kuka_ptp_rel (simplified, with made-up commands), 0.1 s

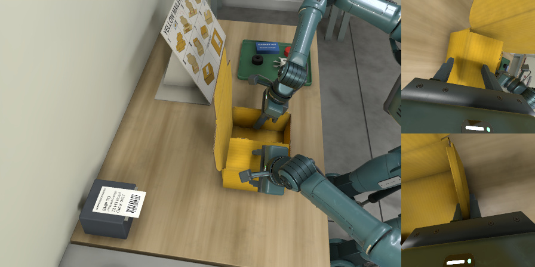R joints 107 18 -119 104 -102 61 89, 485 -48 24, 36 0 -93, 1 -100 1, 9. L joints 90 71 -93 115 -79 43 49, 480 196 103, 39 -59 -71, 2 -76 65, 65. Torso joints 293. Base. Camera 504 871 909, 12 -69 -72, -99 -17 0

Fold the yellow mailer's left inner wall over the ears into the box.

R: PTP_REL {A1 -0.05, A2 -0.02, A3 -0.04, A4 0.01, A5 -0.09, A6 -0.03, A7 0.08}
R: GRIP(0.0)
L: PTP_REL {A1 2.62, A2 -3.44, A3 -2.61, A4 0.77, A5 -6.45, A6 4.52, A7 5.58}
L: GRIP(65.0)
